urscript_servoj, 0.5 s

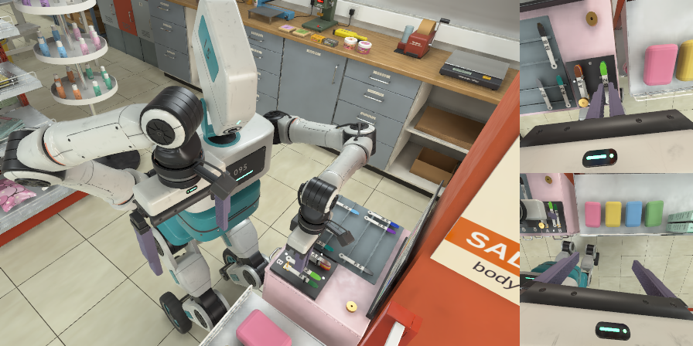R joints -9 143 46 82 -36 115 -148, 336 -285 307, 0 0 -100, 0 -100 0, 128. L joints 109 7 -87 85 -71 97 -92, 418 -26 59, 0 0 -100, 16 -99 0, 10. Torso joints 215. Base. Camera 645 -452 785, -51 54 -67, 69 72 6
servoj([-0.1611, 2.4988, 0.7965, 1.4295, -0.6222, 2.0027, -2.5814]) # right
rq_move(0) # right
servoj([1.9022, 0.1303, -1.5206, 1.4779, -1.2473, 1.6919, -1.6090]) # left
rq_move(234) # left
set_torso([0.215])
set_base([0.000, 0.000, 0.0000])

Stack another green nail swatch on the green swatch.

servoj([1.8865, 0.1383, -1.5297, 1.4979, -1.2609, 1.6756, -1.6022]) # left
rq_move(254) # left
set_base([0.000, 0.000, -0.0003])
